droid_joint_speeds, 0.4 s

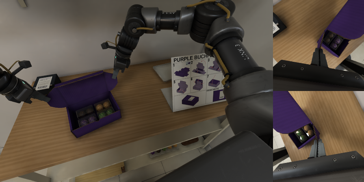R joints 107 27 -105 87 -59 18 -94, 619 -127 188, 14 37 -92, 94 -34 1, 2. L joints 110 37 -109 101 -56 12 -81, 588 185 189, 21 -35 -91, -86 -51 0, 2. Torso joints 747. Base. Head -24 46. Camera 124 -33 584, 64 -28 -72, -40 -91 0

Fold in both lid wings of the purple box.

[-0.02, 0.00, 0.15, 0.41, -0.16, -0.55, 1.15, 1.00, 0.01, -0.10, 0.10, 0.37, -0.21, -0.52, 1.22, 1.00, 0.000, 0.000, 0.000, 0.000, 0.00, 0.00]
